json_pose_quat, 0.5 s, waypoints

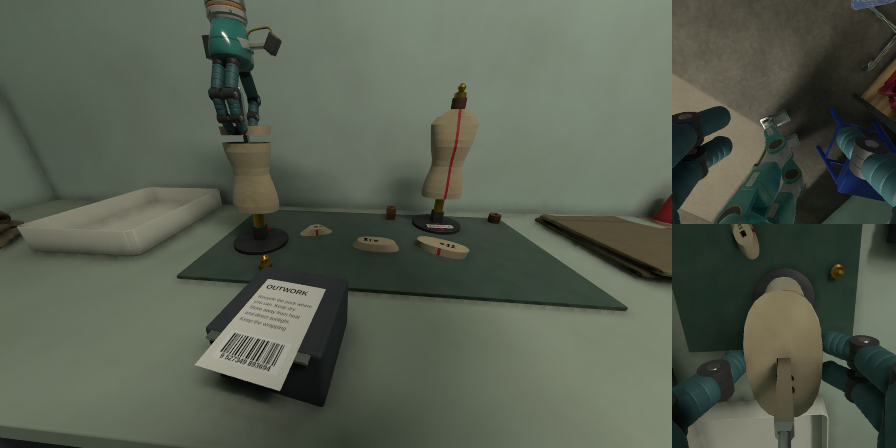R 581 -323 1054, -1 -1 -100, -53 85 0, 48, tips 0 -33 145, 12 32 147, -12 32 147. L 246 500 1061, -1 0 -100, 91 -42 -1, 73, tips 0 46 145, 12 -44 147, -12 -44 147. Base. Head -52 24. Camera 165 -72 1053, 57 -72 -40, -78 -62 0
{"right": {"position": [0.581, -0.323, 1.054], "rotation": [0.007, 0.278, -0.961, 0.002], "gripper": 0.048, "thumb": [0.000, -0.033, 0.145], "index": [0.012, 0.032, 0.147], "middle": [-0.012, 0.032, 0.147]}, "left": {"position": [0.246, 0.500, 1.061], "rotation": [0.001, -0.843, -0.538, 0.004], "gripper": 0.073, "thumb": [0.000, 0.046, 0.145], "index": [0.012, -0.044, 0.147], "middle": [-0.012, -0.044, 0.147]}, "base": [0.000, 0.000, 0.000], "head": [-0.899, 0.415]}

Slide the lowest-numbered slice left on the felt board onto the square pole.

{"right": {"position": [0.581, -0.323, 1.039], "rotation": [0.000, 0.277, -0.961, 0.004], "gripper": 0.054, "thumb": [0.000, -0.037, 0.145], "index": [0.012, 0.036, 0.146], "middle": [-0.012, 0.036, 0.146]}, "left": {"position": [0.245, 0.500, 1.061], "rotation": [0.000, -0.842, -0.539, 0.003], "middle": [-0.012, -0.045, 0.147]}}
